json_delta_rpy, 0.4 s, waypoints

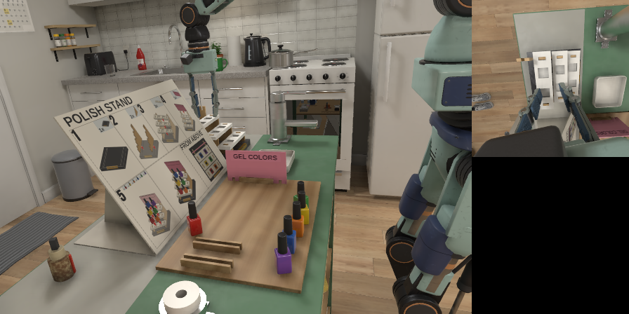R 691 -53 149, 0 0 -100, -98 -19 0, 45. Base. Camera 271 905 376, 31 -88 -35, -95 -30 -8

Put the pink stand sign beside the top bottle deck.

{"arm": {"position": {"x": -38.6, "y": 35.2, "z": 21.8}, "rotation": {"roll": 0.1, "pitch": 0.3, "yaw": 16.6}, "grip": 0.14}}
